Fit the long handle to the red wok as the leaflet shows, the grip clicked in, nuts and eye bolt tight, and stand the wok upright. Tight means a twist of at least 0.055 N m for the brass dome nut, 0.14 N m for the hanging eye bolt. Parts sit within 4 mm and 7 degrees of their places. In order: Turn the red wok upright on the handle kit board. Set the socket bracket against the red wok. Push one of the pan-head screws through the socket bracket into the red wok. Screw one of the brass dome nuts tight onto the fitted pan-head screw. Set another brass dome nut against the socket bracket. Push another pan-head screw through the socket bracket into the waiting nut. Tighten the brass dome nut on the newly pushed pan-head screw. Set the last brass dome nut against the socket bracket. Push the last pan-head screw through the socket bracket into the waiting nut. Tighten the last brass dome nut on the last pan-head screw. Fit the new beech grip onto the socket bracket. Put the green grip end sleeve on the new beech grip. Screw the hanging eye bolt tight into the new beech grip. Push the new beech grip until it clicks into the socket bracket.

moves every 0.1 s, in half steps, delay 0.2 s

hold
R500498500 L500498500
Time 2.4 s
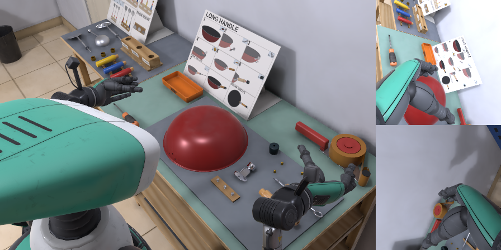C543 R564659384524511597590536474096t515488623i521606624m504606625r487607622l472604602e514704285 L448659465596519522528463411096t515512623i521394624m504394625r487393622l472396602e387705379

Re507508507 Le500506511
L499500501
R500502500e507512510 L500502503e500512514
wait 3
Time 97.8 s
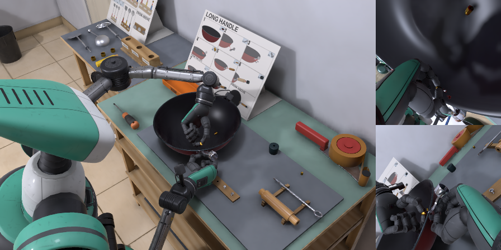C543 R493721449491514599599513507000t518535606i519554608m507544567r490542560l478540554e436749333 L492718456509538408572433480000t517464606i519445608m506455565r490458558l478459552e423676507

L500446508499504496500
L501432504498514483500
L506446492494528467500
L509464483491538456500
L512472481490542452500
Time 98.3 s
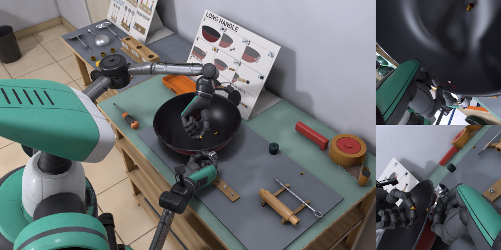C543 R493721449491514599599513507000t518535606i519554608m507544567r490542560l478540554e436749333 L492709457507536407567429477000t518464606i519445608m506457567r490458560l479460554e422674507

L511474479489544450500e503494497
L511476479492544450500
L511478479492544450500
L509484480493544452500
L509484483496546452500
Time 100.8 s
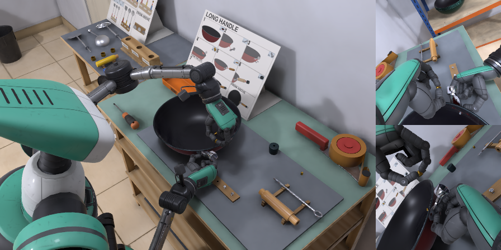C543 R493721449491514599599513507000t518535606i519554608m507544567r490542560l478540554e436749333 L506703443483598495428492569000t518464606i519445608m506455565r490458558l478459552e428678503

L511522498512532472500
L509528497506522480500
L504534499503512489500t500497499
L501536499502506493500t500498499i500503498m500501501r500500501l501501501
L500538500m500501502
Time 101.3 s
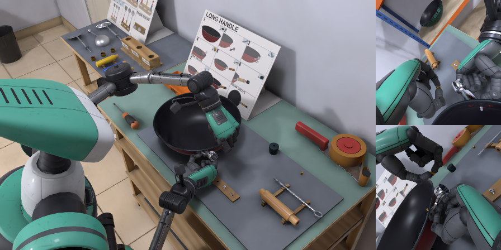C543 R493721449491514599599513507000t518535606i519554608m507544567r490542560l478540554e436749332 L511709443513599507454500589000t518464606i519445608m506455565r490458558l478459552e427681504

L500530500500500500500r500500502l501501502
Lm500500502
L499502499
hold
hold
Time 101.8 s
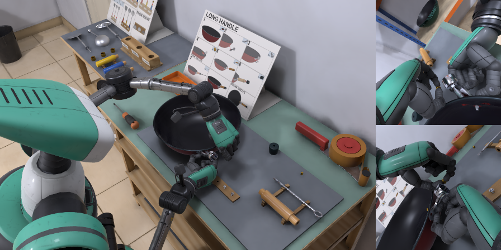C543 R493721449491514599599513507000t518535606i519554608m507544567r490542560l478540554e436749332 L511717443516598508456500590000t517464606i519445608m506456567r490458560l479460554e425685505

L493496496
L488494490
L486492488
L486492488
L486492488
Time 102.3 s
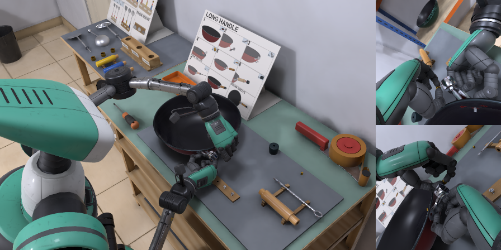C543 R493721449491514599599513507000t518535606i519554608m507544567r490542560l478540554e436749332 L509717441516598508456500590000t517464606i519445608m506456568r490458560l479460555e425684505

L486492491
L485492492
R499498501 L485492492
L483494491
R500498503e513498496 L485494492
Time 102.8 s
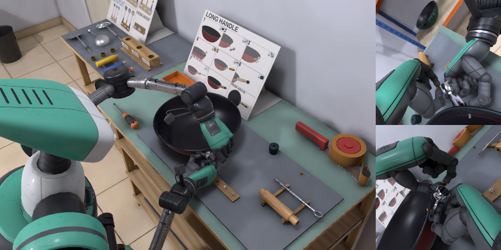C543 R493721449491514599599513507000t518535606i519554608m507544567r490542560l478540554e436749332 L506715439516598508456500590000t517464606i519445608m506456568r490458560l479460555e424684506

L485496492e494492505
L485496492
L489498497
hold
hold
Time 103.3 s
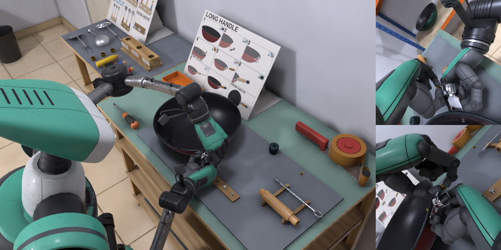C543 R493721449491514599599513507000t517535606i519554608m507544567r490542560l478540554e438749332 L502714437516598508456500590000t517464606i519445608m506456568r490458560l479460555e422683507

hold
Rt500504498i501497498 L499500499
Ri501496498
Rt500505498m500500499r500500499l501501499 L496500498
R498498504m500500498r500500498l501501498 L496500498
